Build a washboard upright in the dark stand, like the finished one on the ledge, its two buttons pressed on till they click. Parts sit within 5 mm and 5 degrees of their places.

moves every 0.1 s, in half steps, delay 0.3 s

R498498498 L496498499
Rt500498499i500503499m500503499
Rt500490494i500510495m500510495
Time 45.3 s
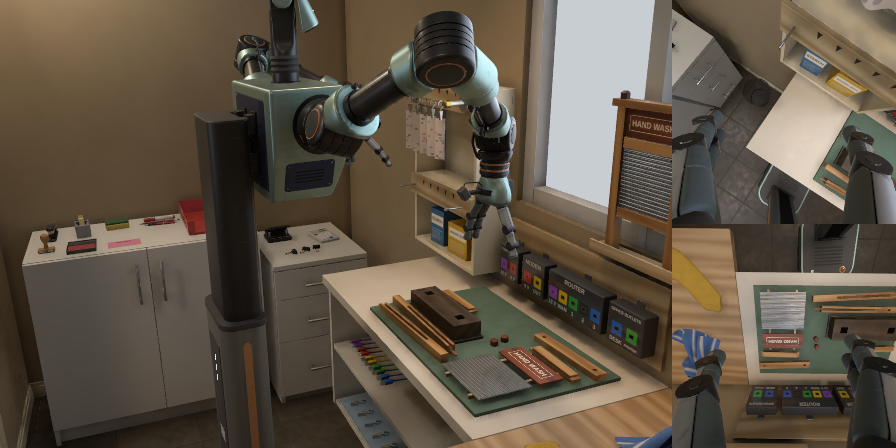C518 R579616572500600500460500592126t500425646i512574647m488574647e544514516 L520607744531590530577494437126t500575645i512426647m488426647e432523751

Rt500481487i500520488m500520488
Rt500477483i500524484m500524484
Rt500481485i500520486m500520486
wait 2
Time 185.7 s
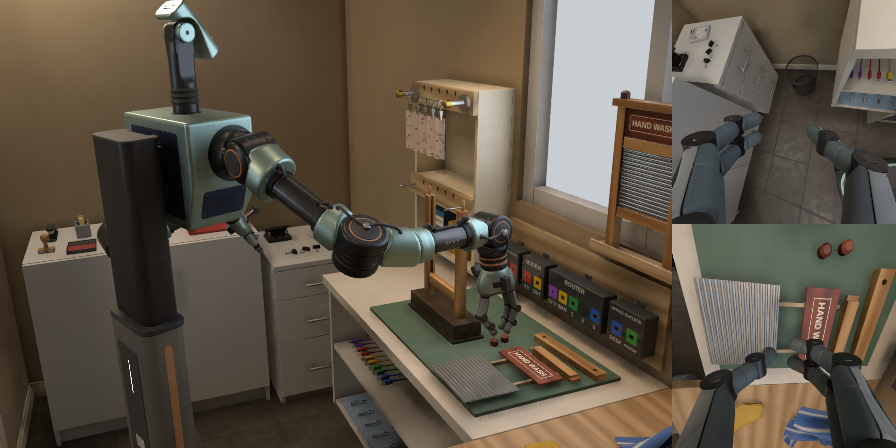C518 R587669576512599499589489544009t500485645i512512647m488509647e508605541 L426674746535579550548531418049t500533645i512467646m488467646e339643675

Rt500497500i500505499m500507500
R494500500t500487500i500515499m500517500
R493502498t500479500i500524500m500525500
R488506495500502503500t500474500i500528500m500528500
R483510493500504503500t500473500i500529500m500529500
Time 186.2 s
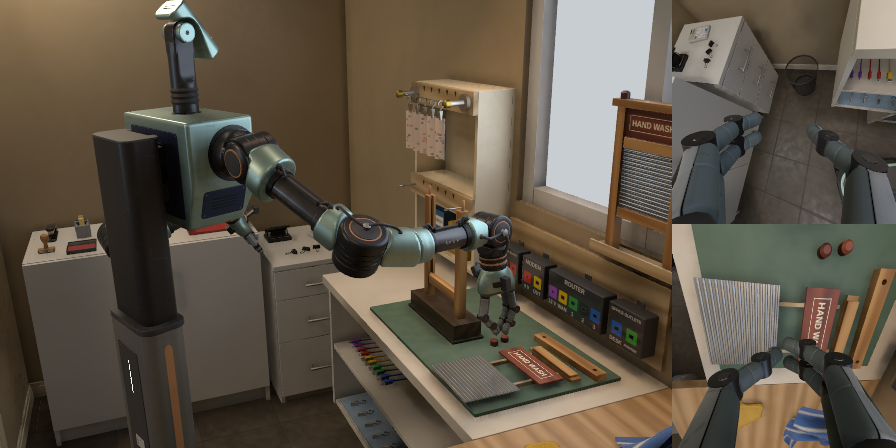C518 R586669576512599499589489544009t500486645i512511646m488511647e508605541 L426674746535579550548531418049t500533645i512467646m488467646e339643675

R481514491501504504500t500472500i500529500m500529500
R481514491501504504500t500474500i500529500m500529500
R481514491501506504500t500472499i500529499m500527499
R479514492t500474497i500525497m500525496
R481514491500504503500t500483497i500517496m500517496
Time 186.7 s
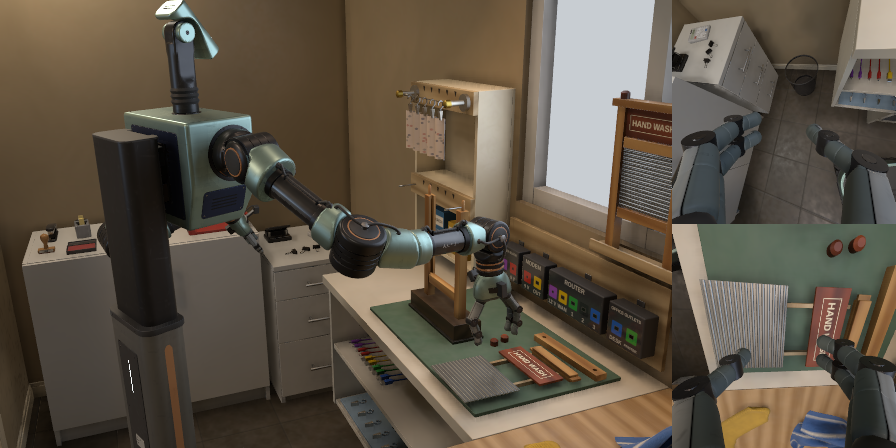C518 R583672574509600500590492542090t500446646i512553648m488553648e507605539 L426674746535579550548531418049t500533645i512467646m488467646e339643675

R481516491501504504500t500491497
R479516492501506504500
R479514492
R478514490500504503500
R481514491501504504500
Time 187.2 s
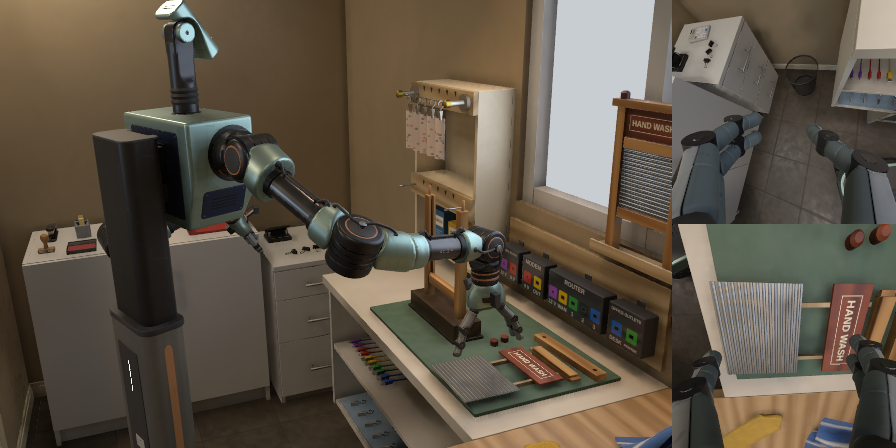C518 R578677572506600500592494538126t500421643i512578644m488578644e505604537 L426674746535579550548531418049t500533645i512467646m488467646e340643675

R481514491501506504500
R481514491501504504500
R482514492501504504500
R486510494
R489506497
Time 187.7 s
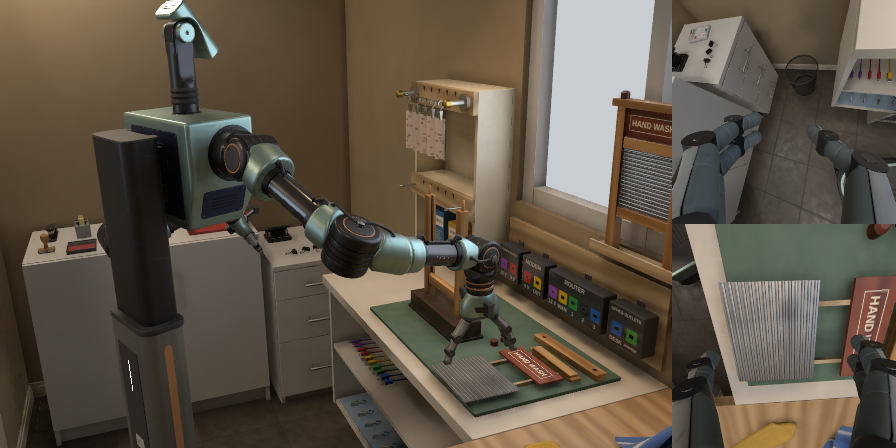C518 R574681570503600500594497534126t500420642i512579644m488579644e503603535 L426674746535579550548531418049t500533645i512467646m488467646e340643675

R492502497500502500500
hold
hold
hold
R497504500
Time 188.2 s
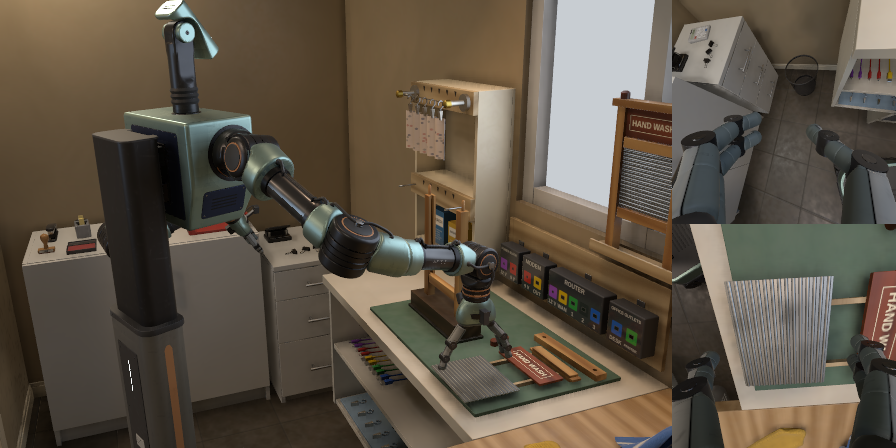C518 R572684569501600501595498532126t500420642i512579644m488579644e503602534 L426674746535579550548531418049t500533645i512467646m488467646e340643675

R496510501
R496522501
R497530500
R496536501
R496532501
R499524501
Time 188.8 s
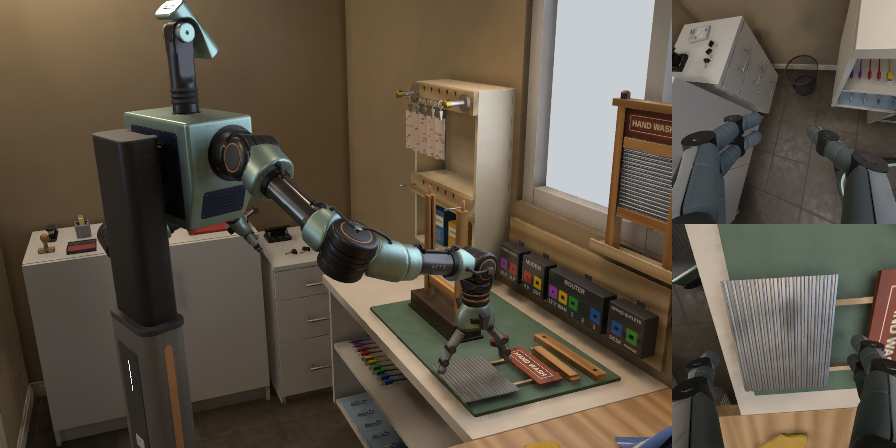C518 R571688569501600501595499532126t500420642i512579644m488579644e502607536 L426674746535579550548531418049t500533645i512467646m488467646e340643675

R497516500
R497512500
R497510500
R497508500
hold
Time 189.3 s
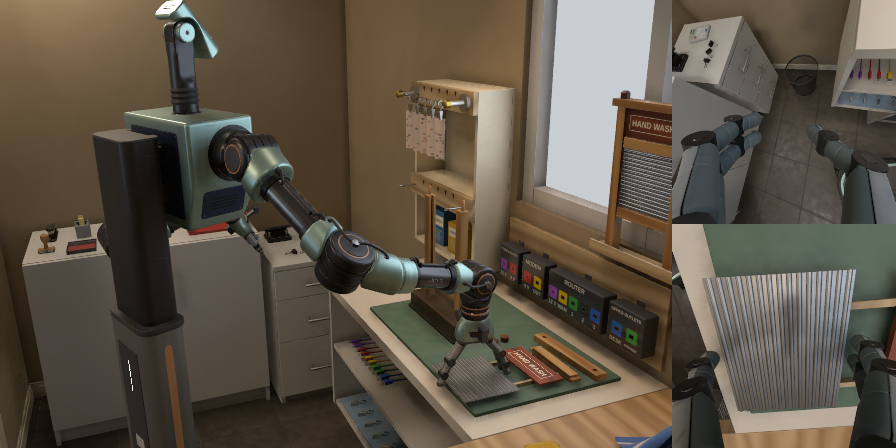C518 R571695569501600501595499532126t500420642i512579644m488579644e500613539 L426674746535579550548531418049t500533645i512467646m488467646e340643675

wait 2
R499498499
hold
R499494499
R499490499
R499490499
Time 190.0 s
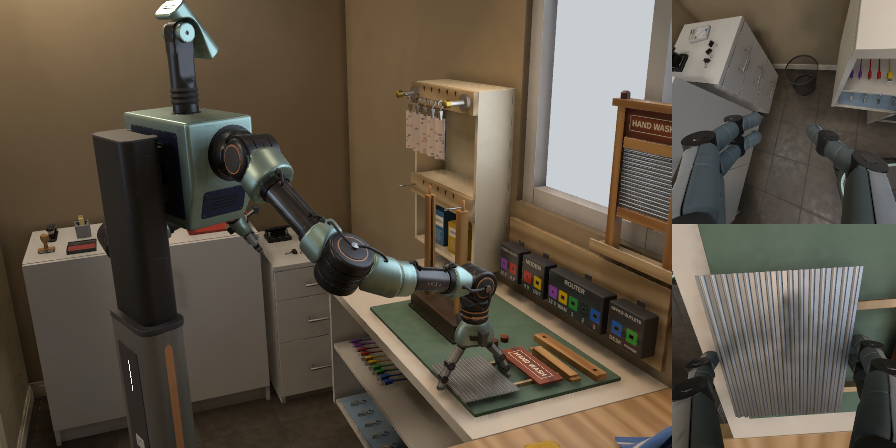C518 R571696569501600501595499532126t500420642i512579644m488579644e500614540 L426674746535579550548531418049t500533645i512467646m488467646e340643675

R497490497
hold
hold
hold
Rt500508503i500496502m500496502
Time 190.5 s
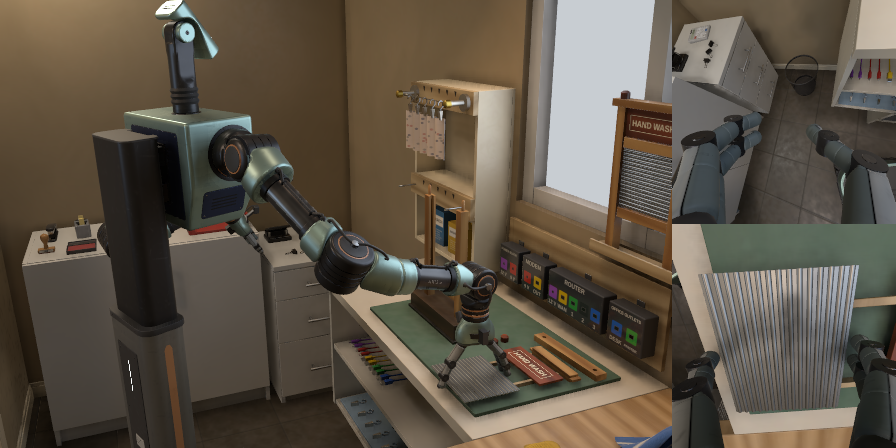C518 R571695568501600501595498532126t500420642i512579644m488579644e500613539 L426674746535579550548531418049t500533645i512467646m488467646e340643675

hold
Rm500496502
Rt500497500i500497502m500496502
Rt500500501i500498501m500498501
Rt500513505i500490504m500489504
Rt500526506i500481505m500481505
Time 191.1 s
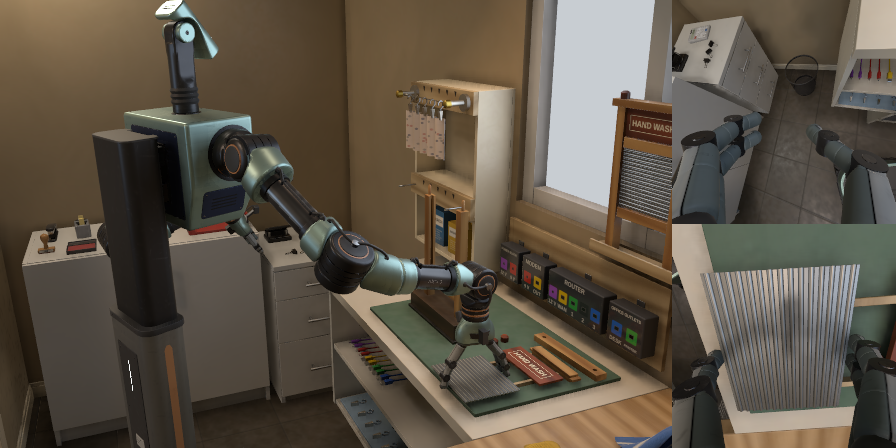C518 R571695568501600501595499532126t500425645i512576645m488576645e500613539 L426674746535579550548531418049t500533645i512467646m488467646e340643675

Rt500529506i500478505m500478505
Rt500531506i500474506m500473506
R499494501t500532506i500474506m500473506
R499490501
R497484500500498500500
R497482500
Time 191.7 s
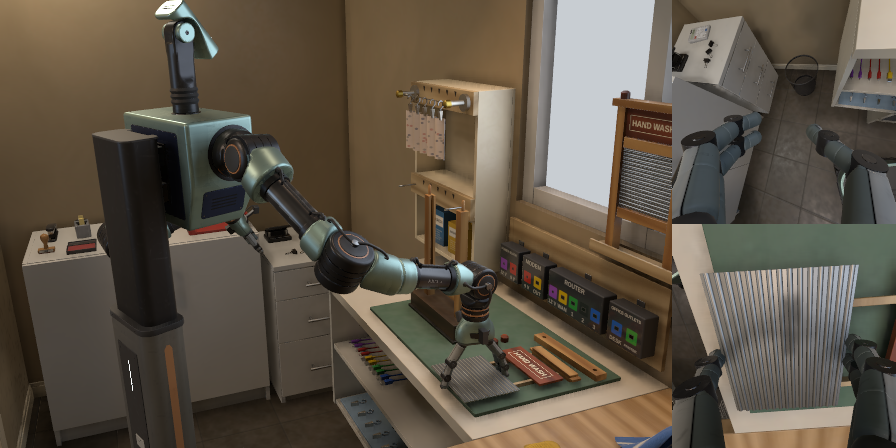C518 R571695568501600501595499532126t500426646i512573646m488573646e500612539 L426674746535579550548531418049t500533645i512467646m488467646e340643675

R497482500
R497486500
hold
hold
hold
